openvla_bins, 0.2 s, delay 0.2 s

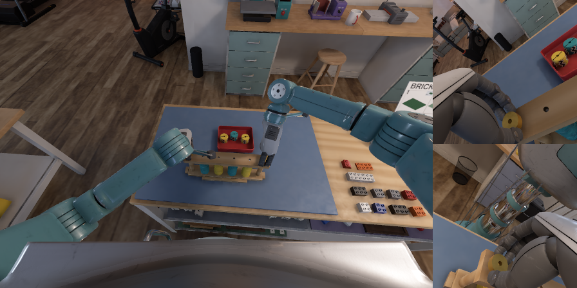R 166 47 603, 1 56 83, -37 77 -52, 20, tips 15 29 124, 24 64 125, 6 64 125. L -96 29 614, 0 56 83, 15 82 -55, 20, tips 15 -28 124, 24 -62 125, 6 -63 124. Base. Head 0 56. Camera 687, 0 -56 -83

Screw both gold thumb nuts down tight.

128 128 128 128 178 199 13 128 128 128 128 128 128 128 128 128 128 128 128 127 177 199 12 128 128 127 128 128 128 128 129 127 128 128 128 128 128
